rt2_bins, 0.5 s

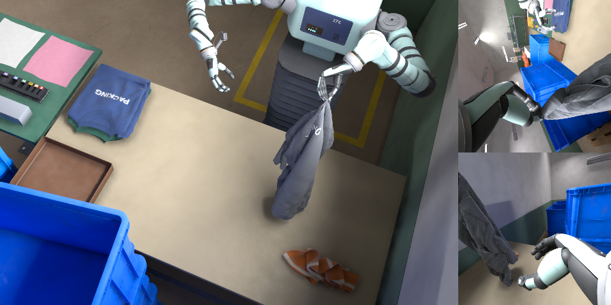R 435 -248 1275, -6 78 -62, 100 8 0, 44, tips 13 11 105, 17 68 105, 3 68 105. L 528 102 1512, 77 17 -61, -22 97 -1, 0, tips 11 -33 104, 18 -37 104, 7 -41 105. Base. Camera 1418 100 2671, -45 -15 -88, -39 92 5

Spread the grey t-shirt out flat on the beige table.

0 124 128 139 182 132 122 116 128 128 128 128 128 128 128 128 128 122 116 167 136 94 115 255 128 128 128 128 128 128 128 128 128 128 128 128
